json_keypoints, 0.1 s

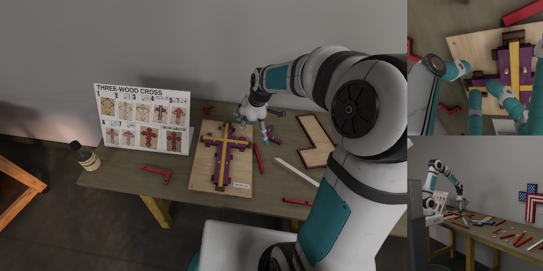R 568 102 97, 20 4 -98, -40 92 -4, 29, tips 0 -23 147, 108 -35 134, 13 18 147, -13 18 147, -113 -36 129. Base. Camera 15 199 705, 60 9 -80, 15 -99 0
{"arm": {"points": [544.0, 97.7, 214.4, 577.5, 79.8, 97.9, 557.9, 125.0, 95.8], "thumb": [0.0, -22.8, 146.6], "index": [107.8, -34.8, 133.8], "middle": [13.0, 18.1, 146.8], "ring": [-13.2, 18.5, 146.5], "little": [-112.9, -36.5, 129.0]}, "base": [0.0, 0.0, 0.000]}

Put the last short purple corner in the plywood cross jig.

{"arm": {"points": [543.9, 58.0, 215.9, 586.5, 42.2, 101.9, 555.4, 82.0, 96.1], "thumb": [0.0, -23.4, 146.6], "index": [111.9, -36.0, 129.7], "middle": [13.8, 19.1, 147.0], "ring": [-13.9, 19.7, 146.6], "little": [-112.5, -36.7, 129.4]}, "base": [0.0, -0.2, 0.000]}
